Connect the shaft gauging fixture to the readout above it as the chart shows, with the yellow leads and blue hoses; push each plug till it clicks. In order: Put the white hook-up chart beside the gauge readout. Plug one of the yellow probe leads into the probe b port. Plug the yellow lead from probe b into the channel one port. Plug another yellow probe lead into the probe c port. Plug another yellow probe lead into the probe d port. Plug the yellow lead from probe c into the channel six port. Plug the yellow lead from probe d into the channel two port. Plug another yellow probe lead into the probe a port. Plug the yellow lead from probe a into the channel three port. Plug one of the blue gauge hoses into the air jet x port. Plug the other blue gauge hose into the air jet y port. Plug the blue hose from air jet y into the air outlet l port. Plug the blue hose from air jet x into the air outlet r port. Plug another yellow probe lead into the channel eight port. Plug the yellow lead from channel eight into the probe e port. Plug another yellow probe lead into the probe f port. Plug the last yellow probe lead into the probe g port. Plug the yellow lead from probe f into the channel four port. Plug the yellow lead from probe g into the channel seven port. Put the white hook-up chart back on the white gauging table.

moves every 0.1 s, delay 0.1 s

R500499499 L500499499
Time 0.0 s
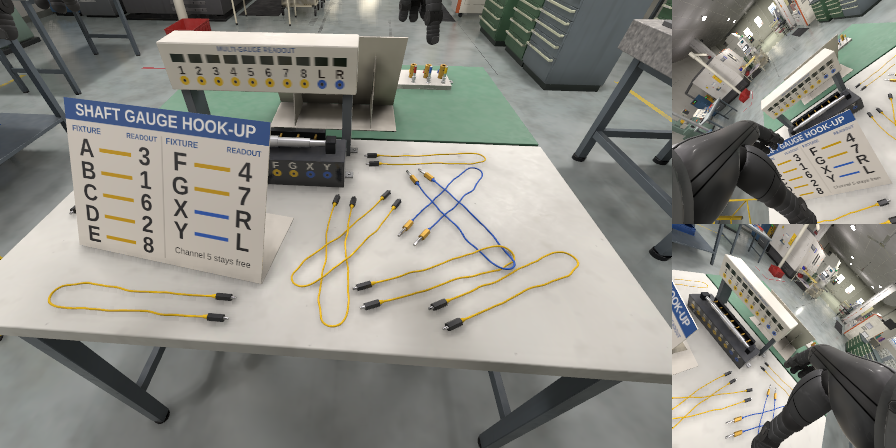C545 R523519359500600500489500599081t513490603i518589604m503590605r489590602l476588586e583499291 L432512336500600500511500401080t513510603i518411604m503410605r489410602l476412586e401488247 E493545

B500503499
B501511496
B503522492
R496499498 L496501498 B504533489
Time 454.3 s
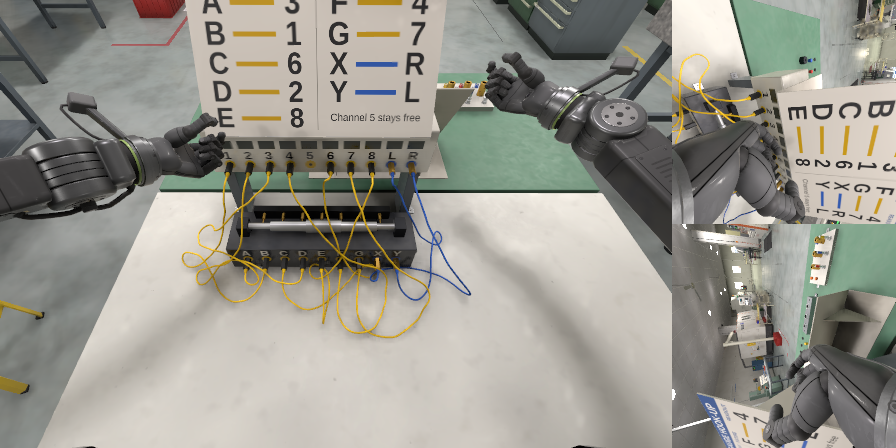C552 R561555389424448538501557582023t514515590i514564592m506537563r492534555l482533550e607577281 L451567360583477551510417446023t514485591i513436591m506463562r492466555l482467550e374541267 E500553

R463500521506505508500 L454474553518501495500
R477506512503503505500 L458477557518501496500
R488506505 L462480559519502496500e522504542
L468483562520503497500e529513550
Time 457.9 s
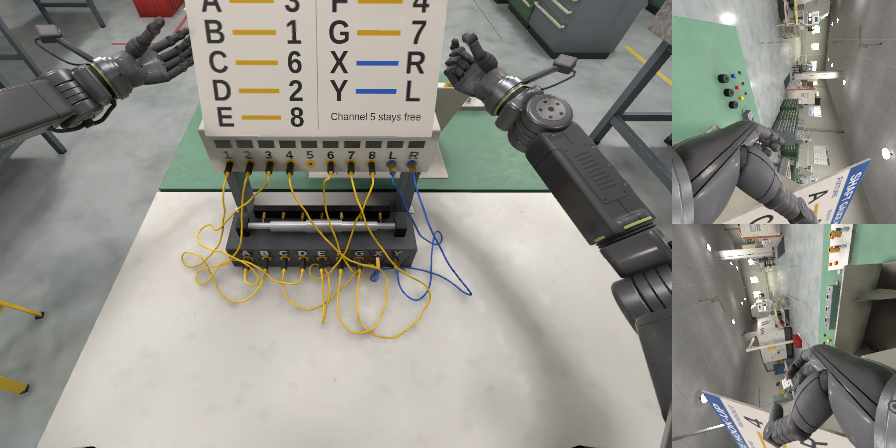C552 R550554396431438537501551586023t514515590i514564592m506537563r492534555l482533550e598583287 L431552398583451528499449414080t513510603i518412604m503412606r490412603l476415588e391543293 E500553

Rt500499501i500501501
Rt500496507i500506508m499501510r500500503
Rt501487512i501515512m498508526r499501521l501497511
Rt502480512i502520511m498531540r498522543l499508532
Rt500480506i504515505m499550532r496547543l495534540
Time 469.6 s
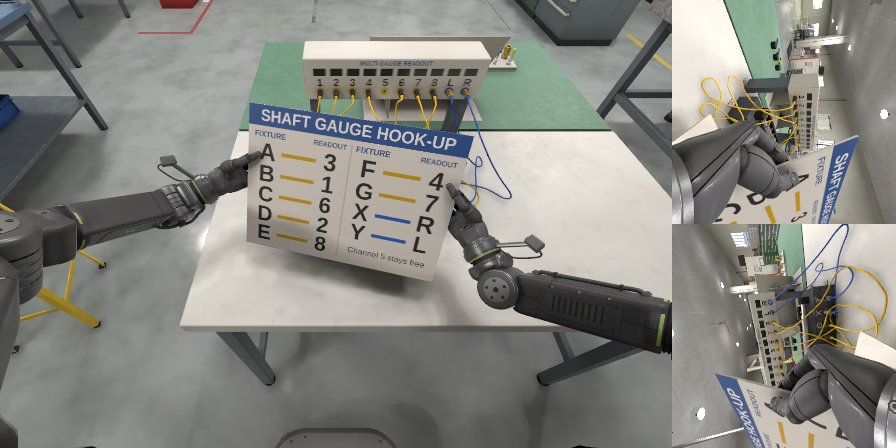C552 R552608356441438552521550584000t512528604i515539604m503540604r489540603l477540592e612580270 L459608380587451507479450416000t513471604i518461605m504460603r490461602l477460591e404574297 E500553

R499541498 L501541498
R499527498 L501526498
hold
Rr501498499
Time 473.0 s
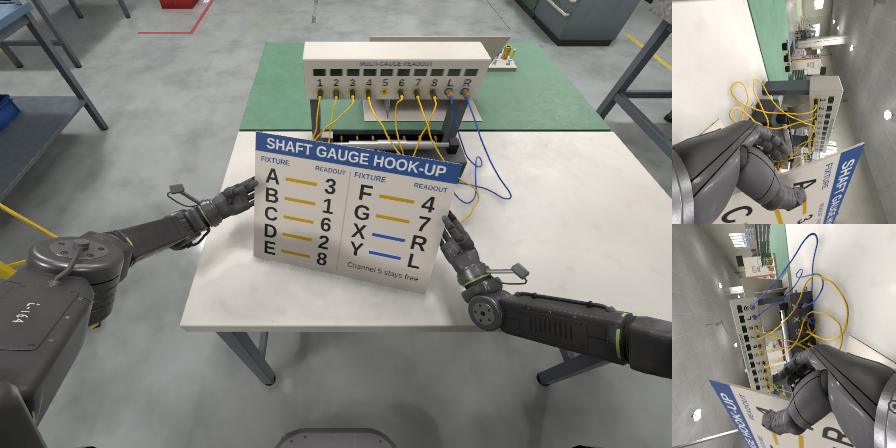C552 R556624353441438552521551584044t513511604i518568605m503568605r490568602l477570592e608588270 L453623379587452508479450416044t513489605i518432605m503432605r489432602l477430592e420588298 E500553

R509509491 Le538523497
hold
hold
hold
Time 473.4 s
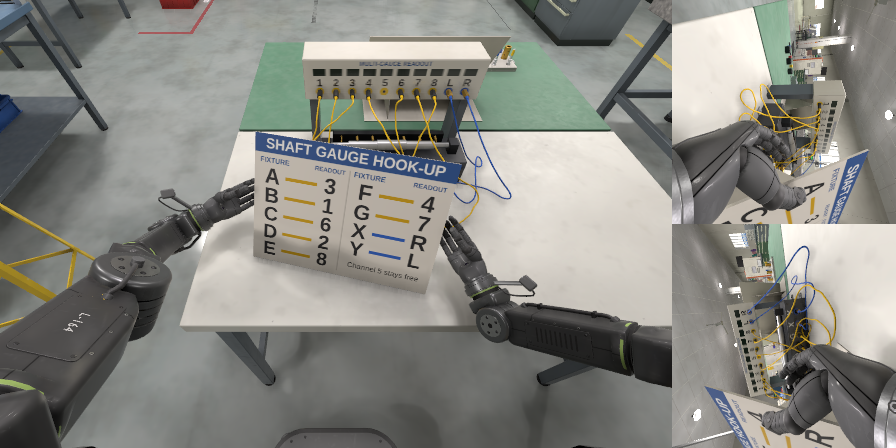C552 R559627350441438552521551584044t513511604i518568605m503568605r490568602l477570592e607588269 L450625379587452507479449416044t513489605i518432605m503432605r489432602l477430592e429594297 E500553

hold
hold
hold
R501498493t500497500i500504500m500504500r500504500l500504500 L496499494t500504500i500497500m500496500r500496500l500496500e464483501
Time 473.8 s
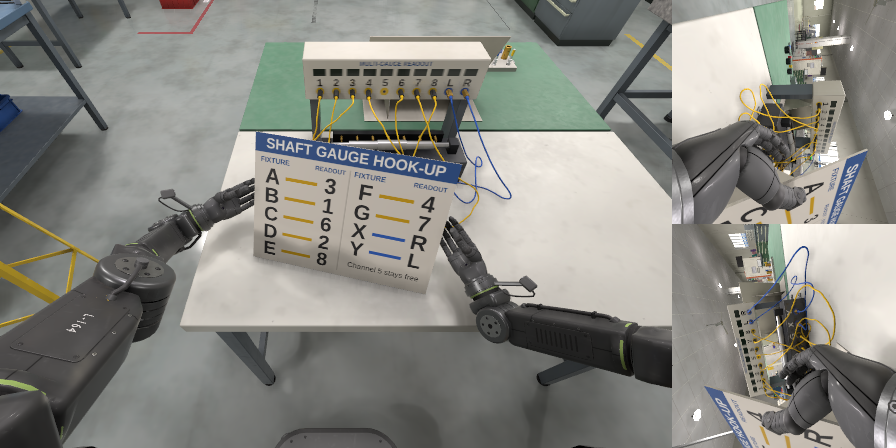C552 R559627350441438552521551584044t513511604i518568605m503568605r490568602l477570592e608588269 L450625379587451508479450416044t513489605i518432605m503432605r489432602l477430592e429594297 E500553

R501497487t500492500i500509500m500509500r500509500l500508499 L493497488t500509500i500492500m500491500r500491500l500492499e444473498
R502495480t500492500 L488494482e435468494
R502493470l500504499 L483491472
R505491461 L478489465
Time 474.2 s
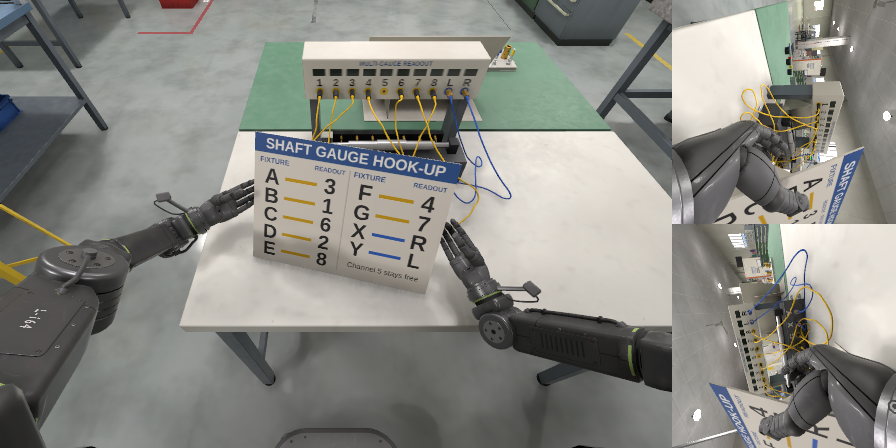C552 R560626345441438552521551583060t513503605i518576605m503576605r489576602l477577591e610587266 L447624375587451508479450416060t513497605i518425605m503424605r489423602l477422591e412586295 E500553

R506490455e517486481 L475488460
R506490454 L474488460
R505491458 L476489464
R504493466 L480492471500501500500
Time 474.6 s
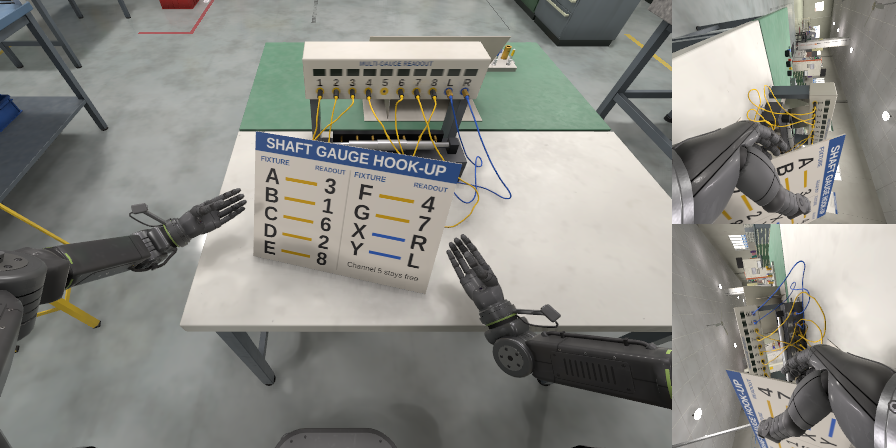C552 R562623332441439553521551583061t513502604i518576605m503577605r489577602l477578591e616582260 L439621364587451508480449416061t513498605i518424605m503424605r489423602l477422591e396578288 E500553

R503495478 L487494481
hold
hold
R500499498
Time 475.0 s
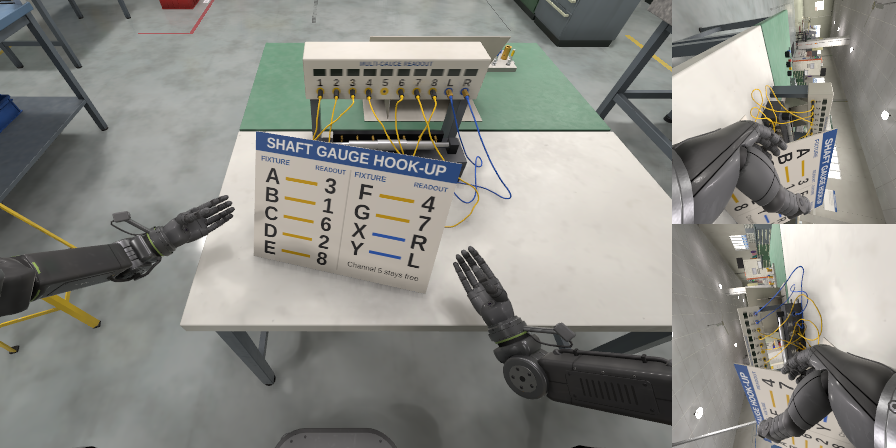C552 R562622326441438552521551583061t513502604i518576605m503577605r489577602l477578591e617580258 L436620359587451508479449416061t513498605i518424605m503424605r489423602l477422591e392576285 E500553

hold
hold
hold
hold
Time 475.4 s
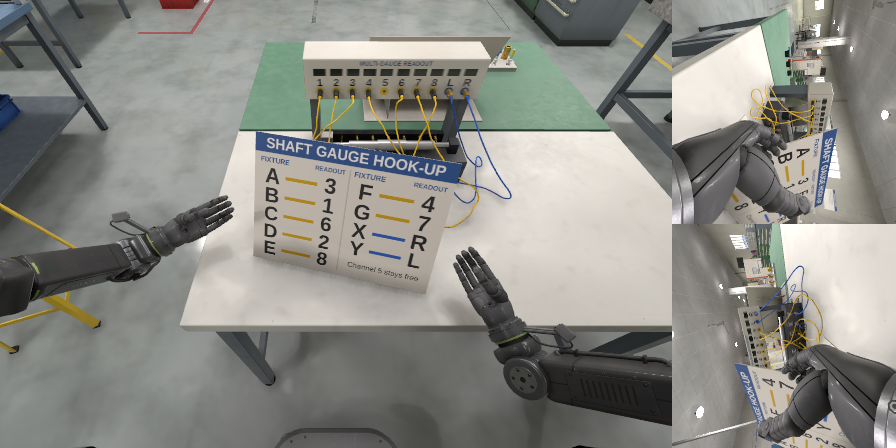C552 R562622326441438552521551584061t513502604i518576605m503577605r489577602l477578591e617580257 L436620359587451508479449416061t513498605i518424605m503424605r489423602l477422591e392576285 E500553

hold
hold
hold
hold
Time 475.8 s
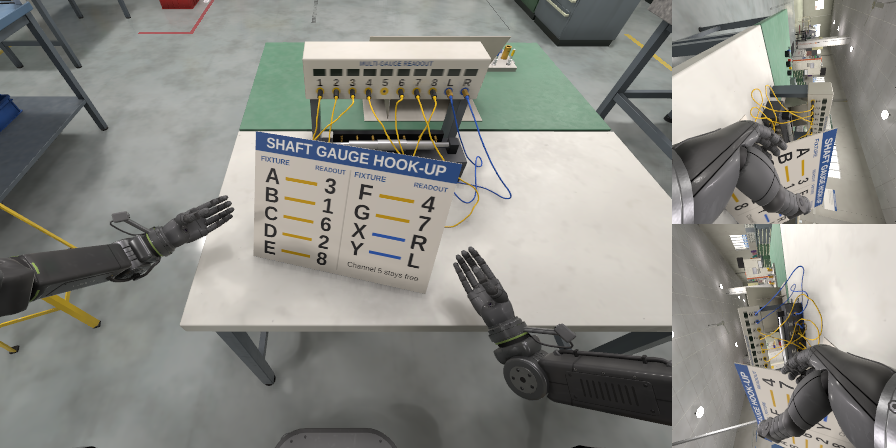C552 R562622326441438552521551584061t513502604i518576605m503577605r489577602l477578591e617580257 L436620359587451508479449416061t513498605i518424605m503424605r489423602l477422591e392576285 E500553

L500499498
done
